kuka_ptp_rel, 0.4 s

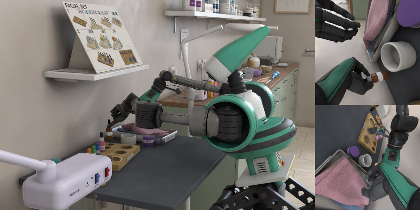R joints 104 62 -71 98 -88 72 130, 615 -261 892, 34 -28 -90, 25 95 -20, 26, tips 15 26 124, 21 68 125, 4 67 125, -13 67 122, -27 70 109. L joints 109 5 -92 66 53 -40 -16, 736 -125 866, 74 17 -65, -21 98 1, 7, tips 15 -30 124, 16 -60 126, 6 -44 64, -10 -41 57, -21 -40 52. Torso joints 113. Base. Camera -240 1652 1343, 38 -91 -18, -92 -39 2

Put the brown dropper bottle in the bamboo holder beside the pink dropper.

R: PTP_REL {A1 0.02, A2 0.03, A3 0.02, A4 0.06, A5 0.00, A6 0.02, A7 0.03}
L: PTP_REL {A1 1.77, A2 2.48, A3 1.12, A4 4.18, A5 -0.90, A6 -3.81, A7 2.71}
L: GRIP(0.0)
L: SET_middle({middle_x 0.0, middle_y -1.0, middle_z -0.7})
L: SET_ring({ring_x -0.6, ring_y -2.5, ring_z -1.4})
L: SET_little({little_x -0.5, little_y -1.3, little_z -1.1})
